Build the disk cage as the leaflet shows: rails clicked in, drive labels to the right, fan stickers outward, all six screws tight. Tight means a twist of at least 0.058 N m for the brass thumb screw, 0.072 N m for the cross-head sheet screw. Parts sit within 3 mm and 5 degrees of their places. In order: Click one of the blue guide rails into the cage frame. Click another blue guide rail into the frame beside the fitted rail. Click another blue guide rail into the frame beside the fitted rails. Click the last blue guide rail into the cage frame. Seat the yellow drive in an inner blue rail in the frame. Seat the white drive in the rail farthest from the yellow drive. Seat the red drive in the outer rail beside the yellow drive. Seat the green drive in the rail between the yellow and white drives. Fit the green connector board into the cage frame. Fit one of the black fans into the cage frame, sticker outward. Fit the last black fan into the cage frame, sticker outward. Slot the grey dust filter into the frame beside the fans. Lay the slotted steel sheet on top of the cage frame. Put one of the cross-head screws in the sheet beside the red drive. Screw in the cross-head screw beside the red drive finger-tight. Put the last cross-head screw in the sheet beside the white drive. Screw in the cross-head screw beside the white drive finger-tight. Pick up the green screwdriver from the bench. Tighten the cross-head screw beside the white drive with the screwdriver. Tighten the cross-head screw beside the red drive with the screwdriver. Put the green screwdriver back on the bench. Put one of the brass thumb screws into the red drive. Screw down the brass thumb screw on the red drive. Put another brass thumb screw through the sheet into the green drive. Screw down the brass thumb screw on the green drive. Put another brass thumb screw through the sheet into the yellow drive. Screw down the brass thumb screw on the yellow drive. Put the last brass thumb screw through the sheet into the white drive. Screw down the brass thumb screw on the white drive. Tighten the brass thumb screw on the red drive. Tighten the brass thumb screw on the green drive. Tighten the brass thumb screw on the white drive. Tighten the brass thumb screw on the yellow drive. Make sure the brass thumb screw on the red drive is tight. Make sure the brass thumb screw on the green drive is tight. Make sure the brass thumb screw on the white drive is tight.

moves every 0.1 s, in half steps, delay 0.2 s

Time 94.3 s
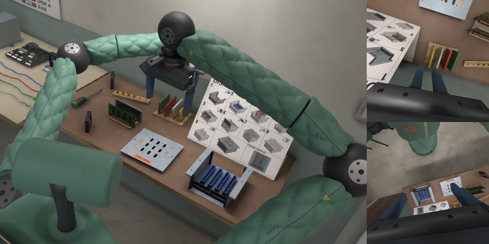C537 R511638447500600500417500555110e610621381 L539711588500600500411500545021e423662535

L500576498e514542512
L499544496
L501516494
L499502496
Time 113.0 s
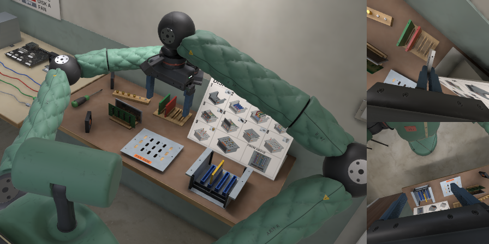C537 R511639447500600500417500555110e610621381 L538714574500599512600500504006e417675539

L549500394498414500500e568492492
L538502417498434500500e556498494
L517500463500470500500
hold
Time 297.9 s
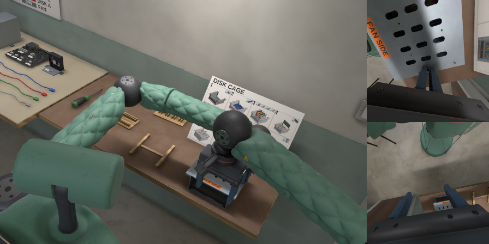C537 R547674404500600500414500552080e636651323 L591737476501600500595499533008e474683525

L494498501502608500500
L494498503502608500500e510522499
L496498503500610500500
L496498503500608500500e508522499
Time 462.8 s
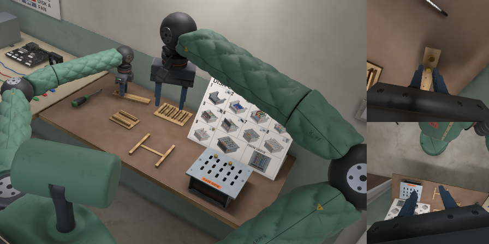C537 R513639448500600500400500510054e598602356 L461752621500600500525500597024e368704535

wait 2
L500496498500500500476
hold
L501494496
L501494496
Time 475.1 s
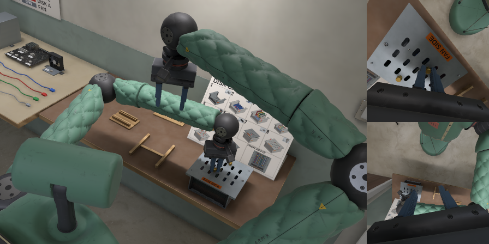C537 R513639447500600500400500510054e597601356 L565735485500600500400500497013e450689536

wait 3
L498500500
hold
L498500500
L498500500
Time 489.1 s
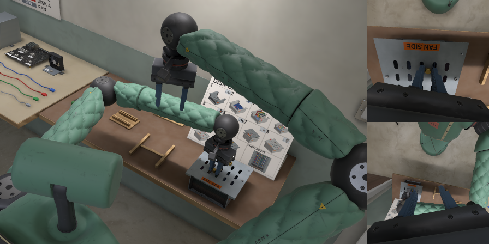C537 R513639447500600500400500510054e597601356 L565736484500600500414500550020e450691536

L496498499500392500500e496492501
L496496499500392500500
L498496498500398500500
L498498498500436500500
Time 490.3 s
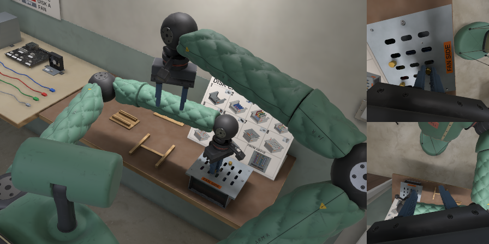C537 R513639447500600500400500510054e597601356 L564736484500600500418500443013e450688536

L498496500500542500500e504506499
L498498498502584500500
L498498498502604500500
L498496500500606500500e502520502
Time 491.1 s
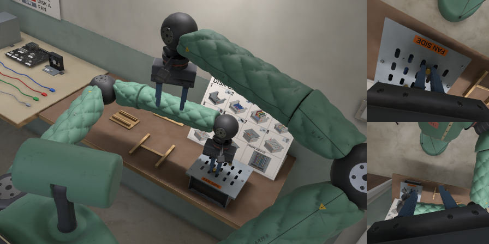C537 R513639447500600500400500510054e597601356 L565736485500600500415500553013e451692536

L498496498500608500500e506514499
L498496498500608500500
L498496498500608498500
L498496498500606498500e506516499
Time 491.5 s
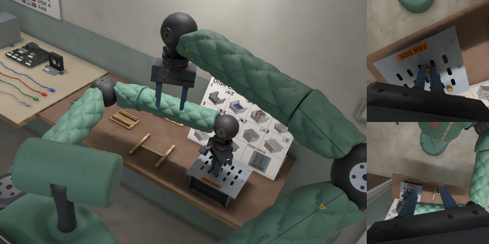C537 R513639447500600500400500510054e597601356 L565736484500600500482500598013e451694536

L497496496500608500500
L497496496500606500500
L497496496500608500500e506518499
L498496498500608500500
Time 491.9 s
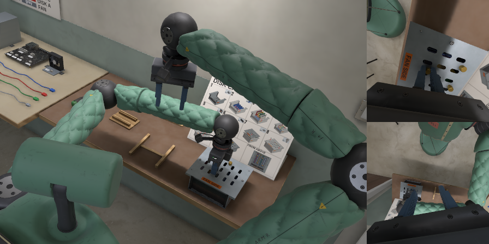C537 R513639447500600500400500510054e597601356 L565736484500600500560500580013e452697536

L498496498500606500500e504514499
L496496499500608500500
L496496499500608500500
L496496499500610500500e502510500
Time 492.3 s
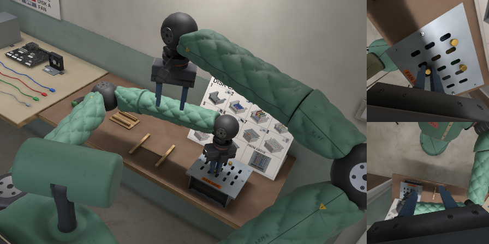C537 R513639447500600500400500510054e597601356 L564736484500600500599500510013e452699536

L496496499500610500500
L496496499500608500500
L496496499500608500500e502512500
L496496499500606500500
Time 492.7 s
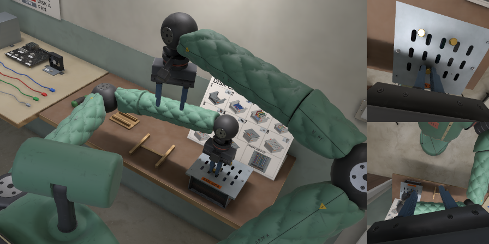C537 R513639447500600500400500510054e597601356 L564736484500600500574500433013e452701536

L496496499500610500500
L498496500500606500500
L498496500500568500500e502508500
L496496499500522500500
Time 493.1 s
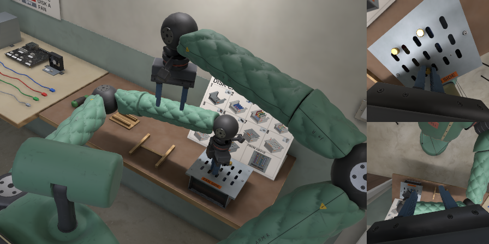C537 R513639447500600500400500510054e597601356 L564736484500600500501500400013e452703536

hold
hold
L498496498500500500510
L498496498500500500507
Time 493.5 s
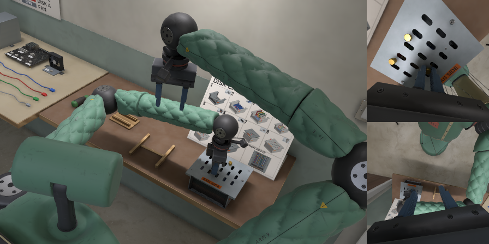C537 R513639447500600500400500510054e598600356 L564736484500600500491500400013e452703536

hold
hold
L498498500500494500500
L498498500500458500500
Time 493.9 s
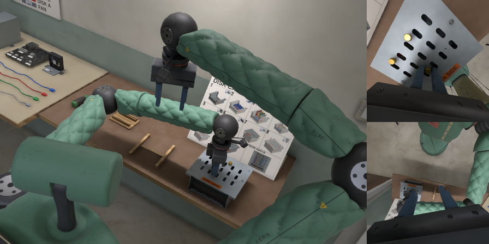C537 R513639447500600500400500510054e598600356 L564736484500600500491500400020e452703536

L498498498500416500500e500500500
L497496496500396500500
L498496498500390500500
L498498498500392500500e500498500
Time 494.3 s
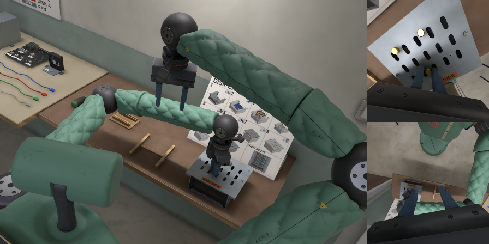C537 R513639447500600500400500510054e597601356 L564736484500600500544500410020e452702536

L498498498500394500500
L498496498500392500500
L500496498500392500500e500496500
L500496498500392500500
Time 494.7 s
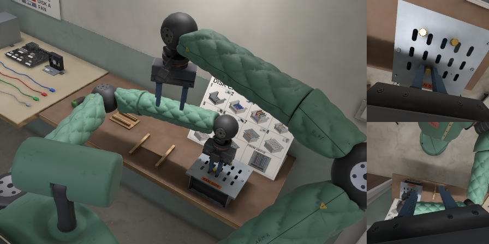C537 R513639447500600500400500510054e597601356 L564736484500600500596500471020e452701536

L498496500500392500500
L498498500500392500500e498492500
L498498500500394500500
L498496500500392500500
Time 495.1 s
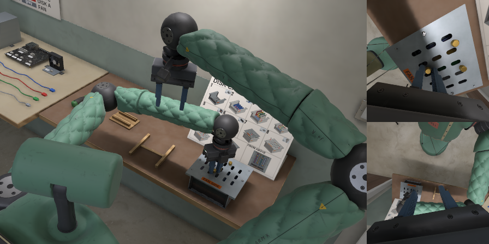C537 R513639447500600500400500510054e597601356 L565736484500600500586500551020e452698536

L500496500500394500500
L498496500500390500500e498492500
L498496498500392500500
L498496498500392500500
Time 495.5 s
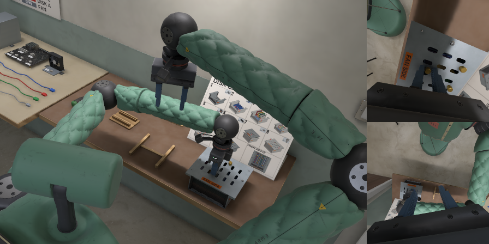C537 R513639447500600500400500510054e597601356 L565736484500600500520500598020e451696536

L498498500500394500500e500496500
L498498500500392498500
L496496501500390498500e496494501
L496498501500394500500
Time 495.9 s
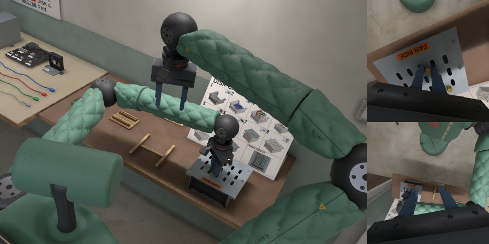C537 R513639447500600500400500510054e597601356 L565736484500600500441500580020e451693536

L498496500500392500500e502488498
L498498498500390500500
L496496499500390500500
L496496499500394498500e498494500
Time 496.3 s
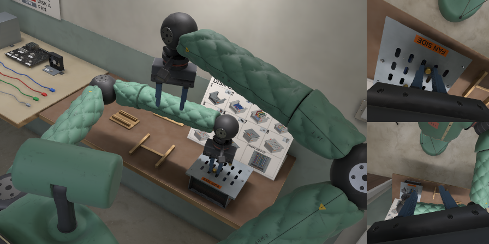C537 R513639447500600500400500510054e597601356 L565736485500600500400500510020e450690536

L496496499500398498500
L498498498500434500500
L498498498500474500500
hold
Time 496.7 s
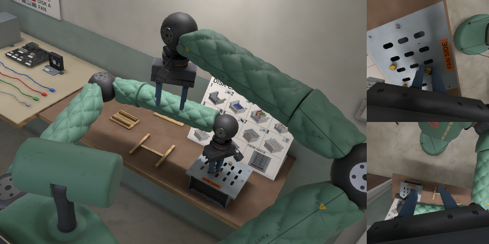C537 R513639447500600500400500510054e597601356 L564736485500600500417500445020e450687536

hold
L498498498500500500480
hold
hold
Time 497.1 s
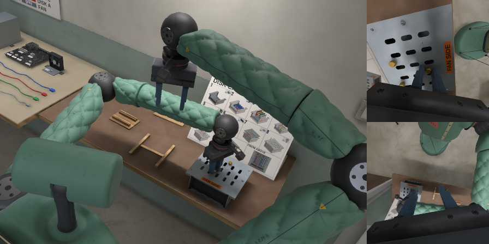C537 R513639447500600500400500510054e597601356 L564736484500600500418500443018e450687536

hold
L498498500500506500500
L498498500500542500500e504506499
L498498500500584500500
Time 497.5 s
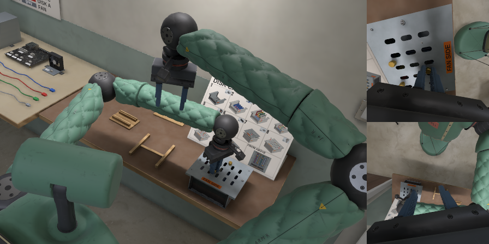C537 R513639447500600500400500510054e597601356 L564736485500600500417500444013e450688536

L498498500500604500500
L500496498500608500500
L500496498500608500500e504520501
L498498498500610500500
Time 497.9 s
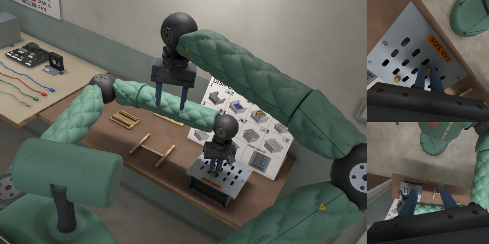C537 R513639447500600500400500510054e597601356 L564736485500600500401500513013e450691536

L498498498500610500500e502520502
L498496498500606500500
L500496498500606500500e506514499
L500498498500610500500
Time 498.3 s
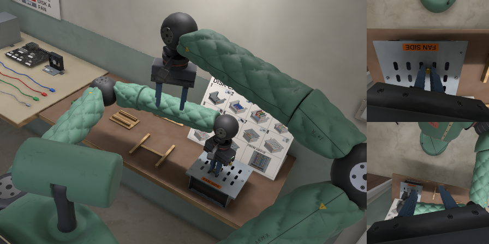C537 R513639447500600500400500510054e597601356 L565736484500600500443500582013e451693536

L498496498500608500500
L498496498500606500500e500518502
L498498498500610500500
L497498496500610500500
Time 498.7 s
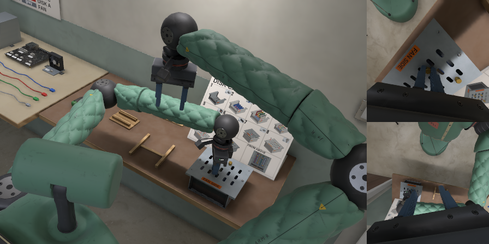C537 R513639447500600500400500510054e597601356 L565736484500600500522500598013e451696536

L497496496500610500500e504512499
L496496499500606500500
L496496499500606500500
L496496499500608500500e504514499
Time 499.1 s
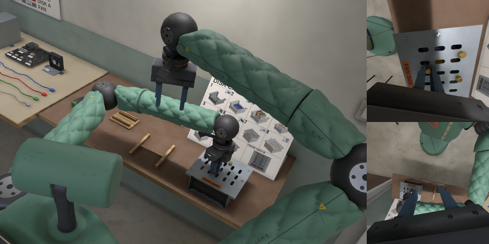C537 R513639447500600500400500510054e597601356 L565736484500600500582500558013e452697536

L498498498500608500500
L496498499500610500500
L496496499500608500500e502512500
L496496501498606500500
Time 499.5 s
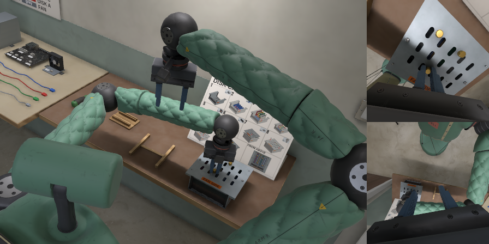C537 R513639447500600500400500510054e597601356 L564736484500600500595500468013e452700536

L496496501500608500500
L498496498500610500500e502508500
L498496498500606500500
L498496500500602500500
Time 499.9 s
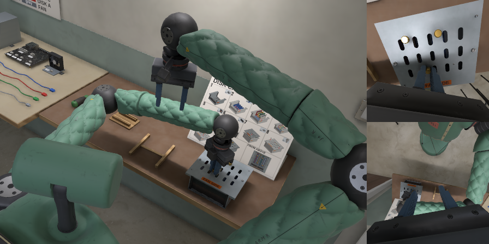C537 R513639447500600500400500510054e597601356 L564736484500600500541500409013e452702536

L498496500500566500500
L498496498500524500500
hold
hold
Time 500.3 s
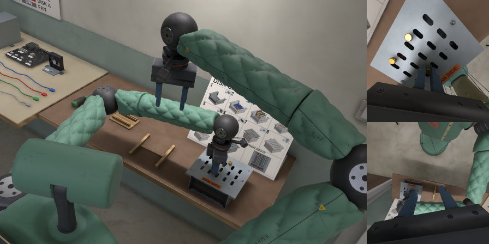C537 R513639447500600500400500510054e597601356 L564736484499600500492500400013e453703536

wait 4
L498496498500500500510
L498496498500500500507
hold
hold
L498498498500480500500
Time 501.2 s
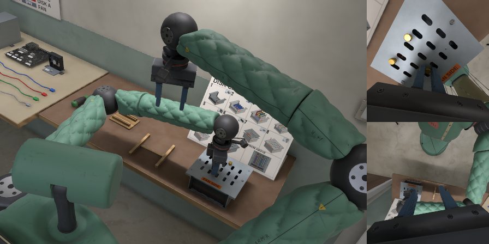C537 R513639447500600500400500510054e597601356 L564735484499600500492500400020e453703536

L498498498500436500500e500498500
L498498498500404498500
L498496498500394498500
L498496498500390500500e502500500
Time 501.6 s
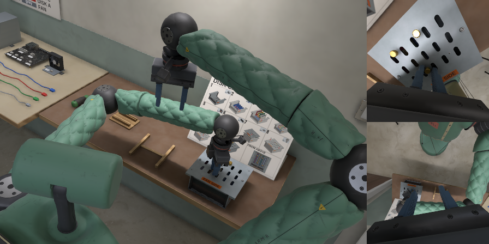C537 R513639447500600500400500510054e597601356 L564736484500600500533500406020e452702536

L498496498500394500500
L498498498500390500500e500496500
L498498498500392500500
L500496498500392500500
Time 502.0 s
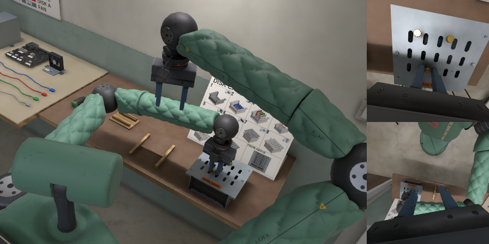C537 R513639447500600500400500510054e597601356 L564735484500600500588500452020e452701536

L500496498500392500500e500496500
L498496500500390500500
L498496500500390500500e498492500
L498498500500392500500
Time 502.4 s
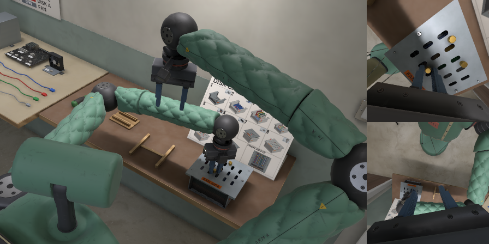C537 R513639447500600500400500510054e597601356 L565735484500600500591500542020e452698536

L498496500500392500500
L498496500500392500500e500498500
L498498500500390500500
L498498500500390500500e498492500
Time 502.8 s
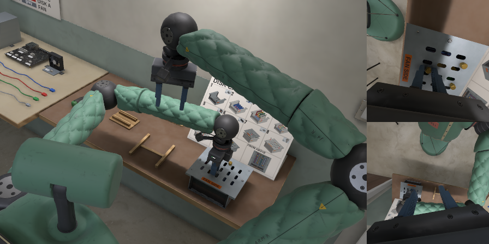C537 R513639447500600500400500510054e597601356 L565735484500600500531500595020e452696536

L498498500500392500500
L498496500500392500500
L498496498500392498500e496492501
L498496498500394498500
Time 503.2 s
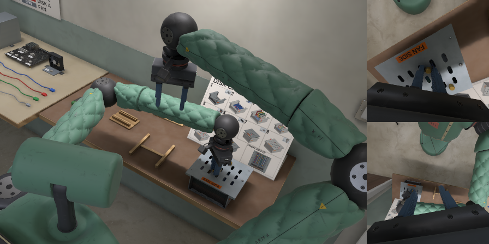C537 R513639447500600500400500510054e597601356 L565736484500600500450500586020e451694536

L496496501500392500500
L496498501500390500500
L498498500500392500500e502488498
L498498498500392500500
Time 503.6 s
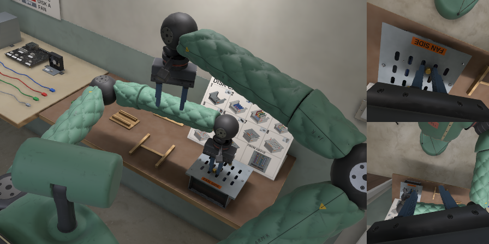C537 R513639447500600500400500510054e597601356 L565735484500600500402500521020e451691536

L496496499500392500500
L496496499500412500500
L498496498500456498500
hold
